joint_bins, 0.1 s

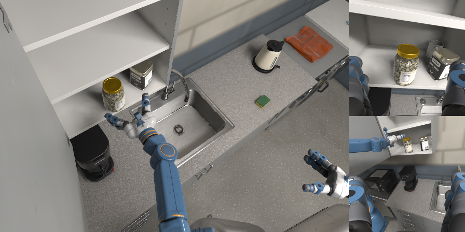R joints -31 -36 -21 127 48 58 24, 263 -108 1718, 32 94 -12, 90 -35 -28, 115, tips 0 -72 116, 15 70 117, -15 70 117. L joints 12 -22 -7 123 50 -28 35, 393 500 1689, 75 65 -12, 66 -72 20, 115, tips 0 72 116, 15 -71 117, -15 -71 117. Torso joints 530. Camera -74 383 2486, 51 -4 -86, 13 -98 12

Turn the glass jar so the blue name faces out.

128 128 128 128 128 128 128 255 128 128 128 128 128 128 128 128 128 121 135 128 130 136 112 121 255 128 128 128 128 128 128 128 128 128 128
